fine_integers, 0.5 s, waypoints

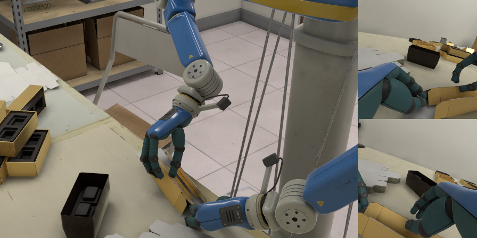R 356 -99 41, 32 32 -89, 91 -36 21, 14, tips 17 32 125, 21 61 125, 4 61 125. L 386 19 20, -29 -77 -57, -93 36 -1, 0, tips 15 -41 124, 22 -51 125, 5 -48 124. Camera 1008 550 700, -63 -59 -50, -68 73 0
35604,-9877,4055,-24296,-17413,-7084,1398,1690,3189,12455,2108,6080,12488,398,6095,12506,38565,1886,1959,12752,-18677,6741,0,1506,-4070,12381,2158,-5069,12526,469,-4834,12384

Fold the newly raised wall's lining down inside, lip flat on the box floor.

36264,-10225,3255,-24344,-17414,-7033,730,1545,3246,12443,2108,5494,12497,397,5268,12523,38482,1938,1576,12863,-18585,6702,0,1509,-4435,12266,2069,-4877,12455,435,-4925,12528
